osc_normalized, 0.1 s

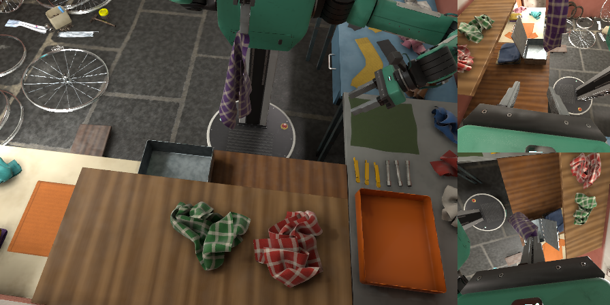R 441 -35 730, 26 0 -96, 96 -1 26, 1. L 487 291 542, 13 -71 -69, -98 0 -18, 59. Base. Camera 1077 19 1277, -46 -7 -88, -14 99 -1

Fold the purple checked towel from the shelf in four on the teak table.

[0.000, 0.000, 0.000, 0.000, 0.000, 0.000, 0.99, 0.000, 0.000, 0.000, 0.000, 0.000, 0.000, -0.06, -0.023, 0.125, 0.001]
